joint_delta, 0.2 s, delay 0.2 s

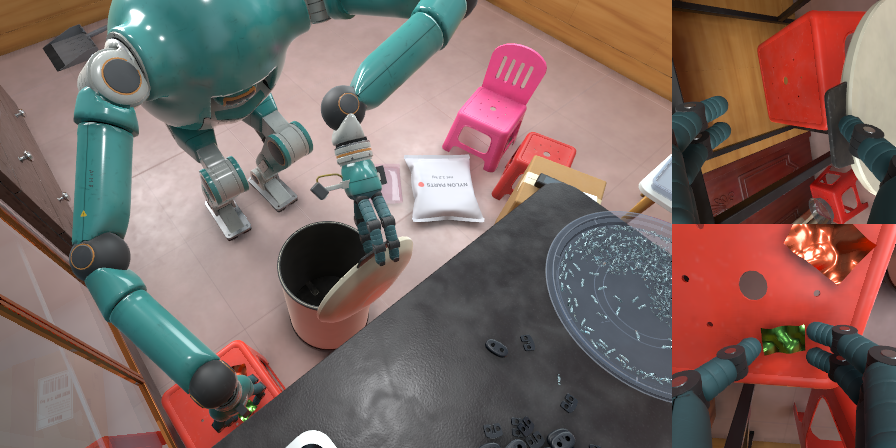R joints 88 57 -39 58 65 -81 -87, 679 -367 318, 0 1 -100, -20 98 1, 36, tips 0 -27 146, 12 26 147, -12 26 147. L joints 151 51 -97 108 -130 61 -93, 692 -43 653, 74 -28 -61, -57 20 -79, 88, tips 0 53 145, 12 -52 147, -12 -52 147. Torso joints 72. Camera 913 -301 1242, -43 33 -84, 62 79 0

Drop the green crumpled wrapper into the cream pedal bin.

R498489498482496512492501t500500500i500500500m500500500 L498500499500494499502499t500500500i500500500m500500500
